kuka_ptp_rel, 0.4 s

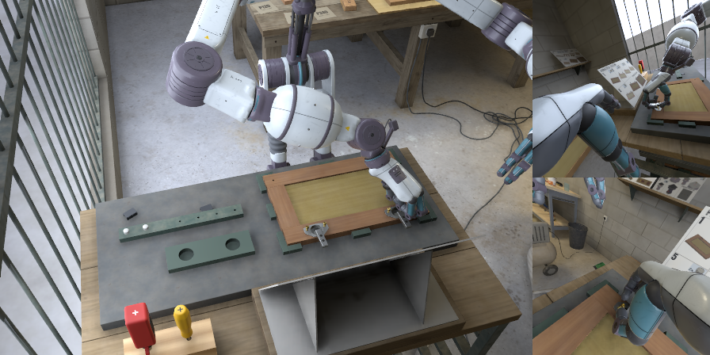R joints 92 31 -108 103 37 -45 82, 679 61 58, 1 19 -98, 94 34 7, 8, tips 25 38 133, 26 79 135, 9 54 93. L joints 52 53 -34 83 111 -68 -43, 712 318 191, -4 -42 -91, -55 76 -33, 119, tips 21 14 152, 30 -130 154, 6 -130 154. Torso joints 557. Base. Camera 1407 -522 1078, -67 18 -72, 26 96 0

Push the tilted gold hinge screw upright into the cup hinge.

R: GRIP(0.0)
R: SET_thumb({thumb_x -1.1, thumb_y 5.1, thumb_z 0.1})
R: SET_index({index_x 0.0, index_y -6.2, index_z 0.1})
